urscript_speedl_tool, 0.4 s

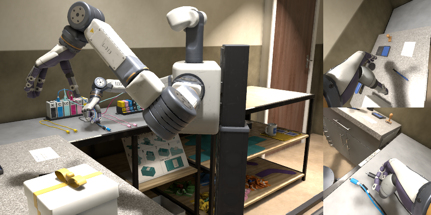R -339 421 1494, 26 95 -19, -59 0 -81, 0, tips 18 37 106, 19 54 107, 6 44 65, -10 41 58, -21 41 53. L -290 143 818, 0 100 0, 99 0 -11, 96, tips 15 12 123, 21 -106 124, 4 -106 125, -13 -107 122, -28 -104 102. Base. Camera 458, 0 22 98, 100 0 0

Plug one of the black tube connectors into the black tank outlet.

speedl(in_tool([0.001, 0.000, -0.005, 0.01, -0.02, 0.00]), a=5) # right
rq_move(255) # right
set_thumb([0.000, 0.000, 0.000]) # right
set_index([0.002, -0.005, 0.000]) # right
set_middle([0.000, 0.000, 0.000]) # right
set_ring([-0.002, 0.002, -0.002]) # right
set_little([0.000, 0.000, 0.000]) # right
speedl(in_tool([0.000, 0.000, 0.000, 0.00, 0.00, 0.00]), a=5) # left
rq_move(0) # left
set_thumb([0.000, 0.000, 0.000]) # left
set_index([0.000, 0.000, 0.000]) # left
set_middle([0.000, 0.000, 0.000]) # left
set_ring([0.000, 0.000, 0.000]) # left
set_little([0.000, 0.000, 0.000]) # left
set_base([0.000, 0.000, 0.000])
